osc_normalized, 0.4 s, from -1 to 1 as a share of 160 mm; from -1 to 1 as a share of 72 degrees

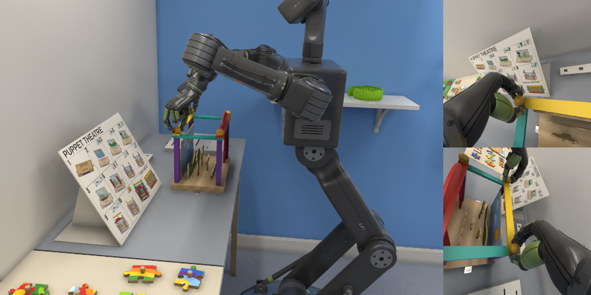R 457 -255 1027, -1 0 -100, 49 87 0, 19, tips 14 30 124, 23 63 125, 6 64 125, -10 40 59, -21 40 53. L 457 16 1027, 1 -1 -100, -84 -55 0, 19, tips 16 -30 124, 24 -63 125, 6 -65 125, -10 -41 59, -21 -40 53. Base. Camera 166 1315 1413, 10 -94 -32, -99 -11 2

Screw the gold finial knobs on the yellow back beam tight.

[0.001, 0.007, -0.001, -0.001, 0.002, -0.484, 0.91, 0.000, 0.000, 0.000, 0.000, 0.008, 0.006, 0.000, 0.000, 0.000, -0.006, 0.011, -0.012, -0.001, 0.005, -0.013, 0.004, 0.000, -0.003, 0.002, -0.002, -0.481, 0.93, 0.000, -0.007, 0.000, 0.000, 0.000, 0.000, 0.000, 0.000, 0.000, 0.001, -0.004, -0.009, -0.003, -0.005, -0.006, 0.000, 0.000, 0.000]
